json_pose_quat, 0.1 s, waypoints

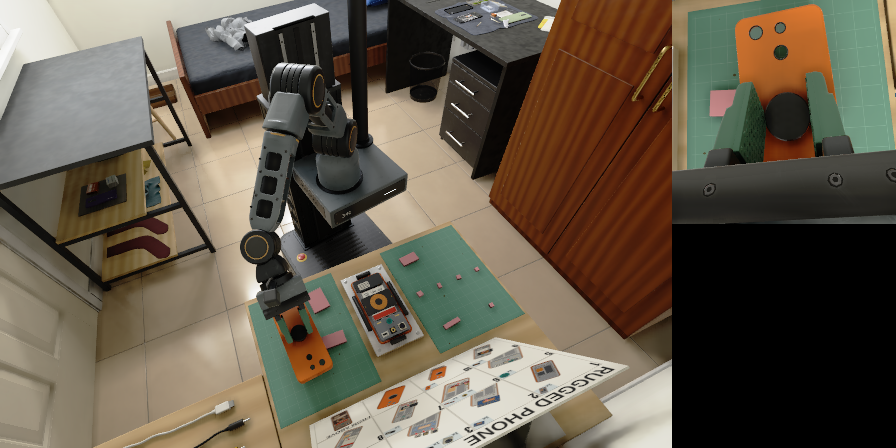R 517 -364 72, 79 -7 -61, -9 -100 0, 33. Base. Camera 825 -391 749, -58 27 -77, 51 86 -8
{"arm": {"position": [0.517, -0.364, 0.072], "rotation": [0.018, 0.895, -0.041, 0.444], "gripper": 0.033}, "base": [0.000, 0.000, 0.000]}

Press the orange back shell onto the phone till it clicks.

{"arm": {"position": [0.519, -0.272, 0.070], "rotation": [0.011, 0.897, -0.034, 0.441], "gripper": 0.000}}
